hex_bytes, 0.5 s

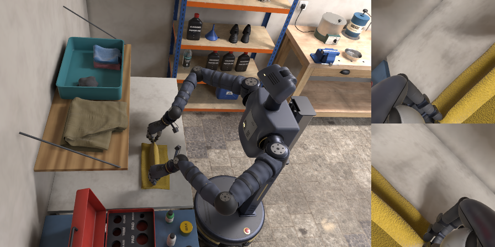R -8 1330 1077, -2 100 -1, -96 -2 -28, 0, tips 16 40 125, 21 55 126, 4 54 126, -12 48 122, -28 49 109. L 20 1330 825, -2 100 0, 100 2 -6, 0, tips 11 -39 124, 18 -52 126, 4 -49 124, -12 -47 122, -28 -49 109. Base. Camera 2204, 10 73 68, 99 -13 0

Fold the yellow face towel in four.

8496798E89307F8801FFF8008008008008008008008008008008008008008008008409898F46D680C800FE8800800800800800800800800800800800800800800800800800800
